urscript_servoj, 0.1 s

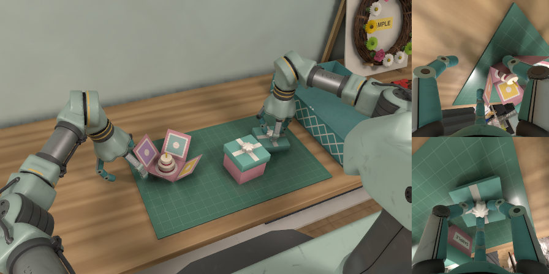R joints 86 45 -90 72 -125 102 -35, 591 -354 847, 2 -1 -100, -86 -51 -2, 29, tips 0 -23 147, 20 11 146, -19 11 146. L joints 71 22 -63 69 -132 107 -24, 605 95 847, -1 -34 -94, 86 -48 17, 91, tips 0 53 146, 46 -27 146, -46 -27 146. Torso joints 304. Base. Camera -19 199 1540, 65 -34 -68, -41 -91 7
servoj([1.4926, 0.7802, -1.5683, 1.2565, -2.1858, 1.7884, -0.6117]) # right
rq_move(203) # right
set_thumb([0.000, -0.023, 0.147]) # right
set_index([0.020, 0.011, 0.146]) # right
set_middle([-0.019, 0.011, 0.146]) # right
servoj([1.2465, 0.3912, -1.0982, 1.2015, -2.3092, 1.8720, -0.4164]) # left
rq_move(93) # left
set_thumb([0.000, 0.053, 0.146]) # left
set_index([0.046, -0.027, 0.146]) # left
set_middle([-0.046, -0.027, 0.146]) # left
set_torso([0.304])
set_base([0.000, 0.000, 0.0000])

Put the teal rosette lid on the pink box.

servoj([1.4911, 0.7804, -1.5682, 1.2568, -2.1869, 1.7863, -0.6102]) # right
rq_move(234) # right
set_thumb([0.000, -0.015, 0.144]) # right
set_index([0.010, 0.005, 0.142]) # right
set_middle([-0.012, 0.007, 0.143]) # right
rq_move(92) # left
set_thumb([0.000, 0.054, 0.146]) # left
